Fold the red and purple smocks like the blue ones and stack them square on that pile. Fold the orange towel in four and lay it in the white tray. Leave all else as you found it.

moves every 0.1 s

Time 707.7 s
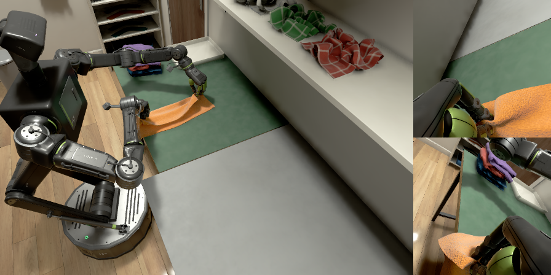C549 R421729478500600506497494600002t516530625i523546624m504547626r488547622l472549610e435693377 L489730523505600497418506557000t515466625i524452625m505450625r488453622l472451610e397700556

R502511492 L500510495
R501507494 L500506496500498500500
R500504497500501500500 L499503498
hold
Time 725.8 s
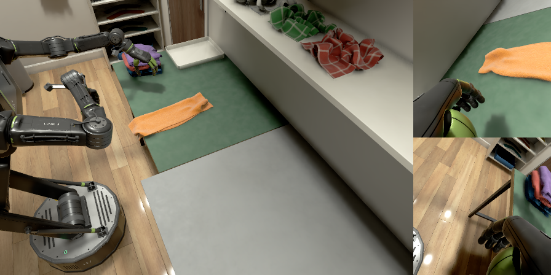C549 R366715477504598479483521596050t515514624i521579625m504580625r487580621l472581609e410667400 L422715548508600499401508512065t515493624i521412625m504413625r487412622l472410609e321678544

hold
R503499495503502500500t500490500i500511500m500511500r500511500l501507500 L495498492500500498500t500508500i500493500m500493500r500493500l500494498
R506500491506504501500t500485500i500515500m500515500r500515500l501511499 L491498485500499495500
R510501487508506501500 L487499478499499493500t500506500
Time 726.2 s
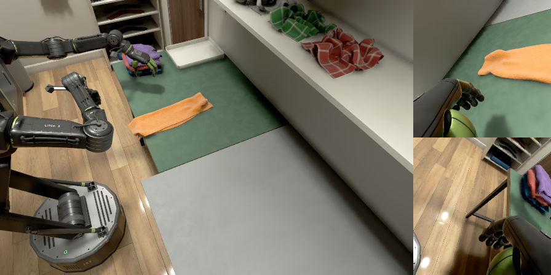C549 R368715476503599483485517597068t515506624i521588626m504589626r487589622l473589609e411668395 L421715545511599499401511511076t515499624i521407626m504408625r487407622l472407608e317680544

R514502485510507501500l500504499 L484499473499499491500
R516503485512508501500l499504499 L483500471499499490500
R515503486512508501500 L484500471499499490500
R514504486511508501500 L485499472499499491500
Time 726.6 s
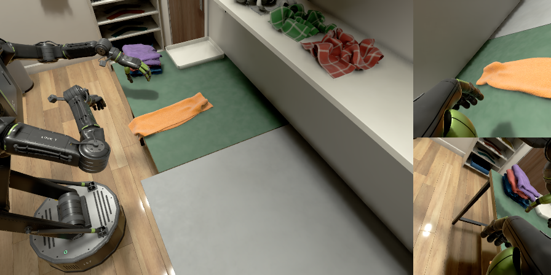C549 R374716470500600500497500600080t515499624i521594625m504594625r487594621l472595607e410672378 L415715534526597498404526509080t515501624i521406625m504406625r487405622l472406607e304686544

R514505487512508500500 L485500473499500491500
R513505488512508499500 L486501474499500491500
R513505489512508499500 L486501474499500491500
R512506490512508499500 L486500474499500490500
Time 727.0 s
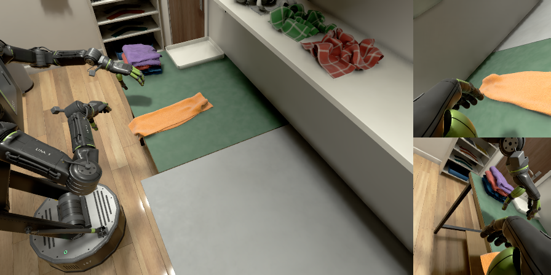C549 R381719466502598518509482598080t515499624i521594625m504594625r487594621l472594607e405678362 L409715522539592497408539508080t515501624i521406625m504406625r487405622l472406607e294692542

R512506491511508499500 L487500475499500490500
R511506492511507498500 L487502476499500491500
R511507492512507497500 L487503476499500491500
R510508493512508497500 L487505476499500491500
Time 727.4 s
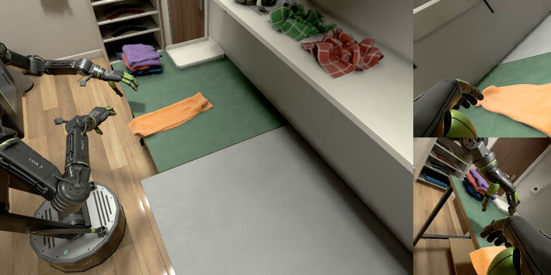C549 R386722463507594535519465591080t515499624i521594625m504594625r487595621l472594607e396683350 L404716512552585496415553508080t515501624i521406625m504406625r487405622l472406607e285699534

R510508493512508497500 L487507476499500491500
R510508494512508497500 L487510476499500491500
R510509494511508496500 L487512477499500491500
R509509496511508495500 L488513478499500491500
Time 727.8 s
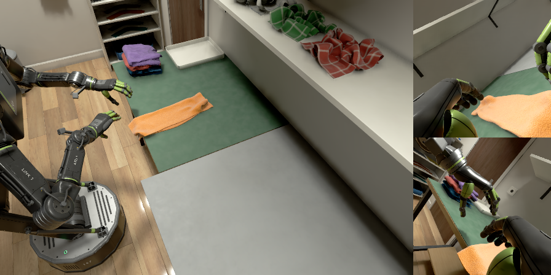C549 R391725461517586549528448581080t515499624i521594625m504594625r487595621l472594607e384691342 L398720502564577494423564507080t515501624i521406625m504406625r487405622l472406607e276707522

R509510497512508495500 L489515479499500491500
R509511498512507495500 L490516480499500491500
R509512499511507495500 L491517481500500491500
R509513500511507494500 L494518482500500491500
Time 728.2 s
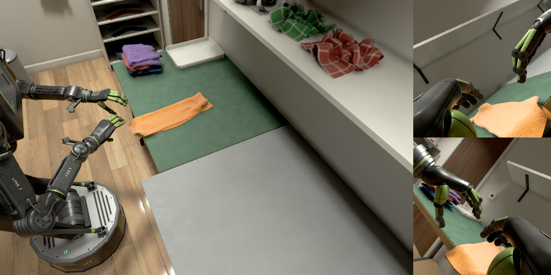C549 R396730461528574561532433567080t515499624i521594625m504594625r487595621l472594607e364703340 L395727493574567494433574506080t515501624i521406625m504406625r487405622l472406607e268712508

R509515502511507494500 L496519483499500491500
R508519502510507494500 L497521485499500492500
R508522501509507494500 L498523488499500493500
R507525501508506495500 L500525490499500493500
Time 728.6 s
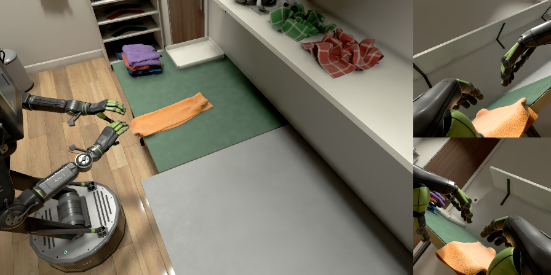C549 R401738461541561568531421552080t515499624i521594625m504594625r487595621l472594607e329716357 L394736486581558493443582505080t515501624i521406625m504406625r487405622l472406607e267715498

R507525502508505495500 L501528490499500494500
R507521503507504495500 L502525492500500495500
R506515503505503496500 L502518494500500496500
R504508502503502498500 L502510496
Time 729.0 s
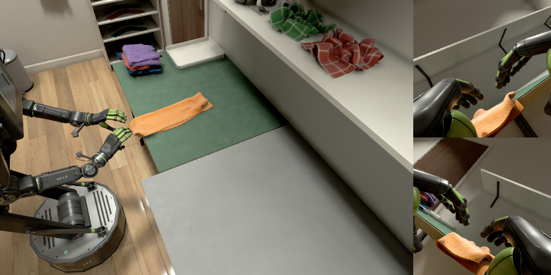C549 R403747462549551571529414542080t515499624i521594625m504594625r487595621l472594607e318718377 L394747483586550493450586505080t515501624i521406625m504406625r487405622l472406607e271718492

R501503500 L501504498
L500500499500500500500
hold
hold
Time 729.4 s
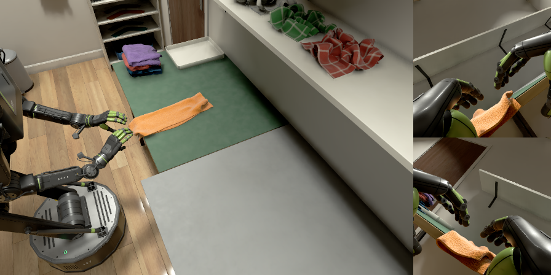C549 R404748462550550571529413541080t515499624i521594625m504594625r487595621l472594607e318718379 L394748482586550493450587505080t515501624i521406625m504406625r487405622l472406607e272718492

hold
L500500501
R500499501
L501500501
hold
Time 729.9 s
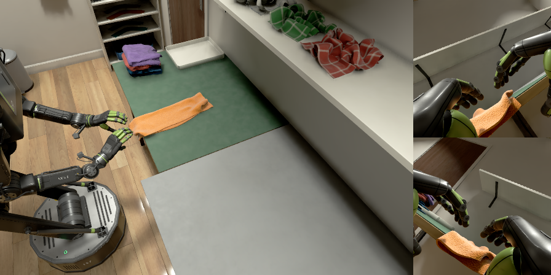C549 R404748463550550571529413541080t515499624i521594625m504594625r487595621l472594607e318718379 L395748483586550493450587504080t515501624i521406625m504406625r487405622l472406607e272718492

hold
R501499500
R505500502e506501499 L504500501
R509501504e511503499 L509500503
R514501506e517504499 L514500506
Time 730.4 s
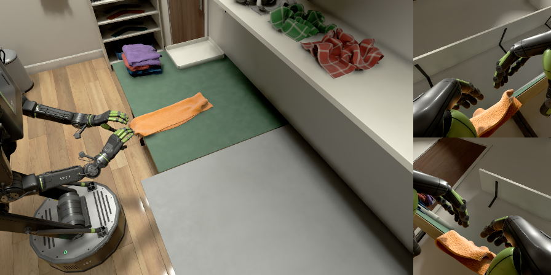C549 R406748464550550571529413541080t515499624i521594625m504594625r487595621l472594607e320719379 L396748484586550493450587505080t515501624i521406625m504406625r487405622l472406607e274718493

R517501507e521504499 L517501507
R518500508e523503500 L519501508
R519500508e521502504 L519500508
R519500508e519502507 L518499508
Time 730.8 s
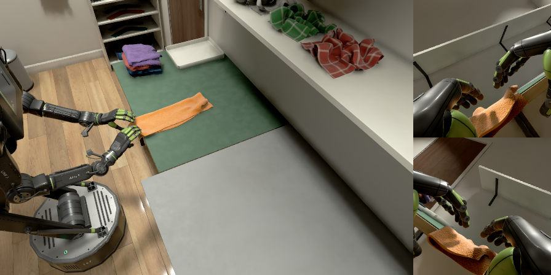C549 R414749467549550571529413541080t515499624i521594625m504594625r487595621l472594607e330720379 L405749487586550493450587504080t515501624i521406625m504406625r487405622l472406607e282719495

R518499508 L518499508
R516499507 L516499507
R513499506 L514499506
R510498505 L510499505
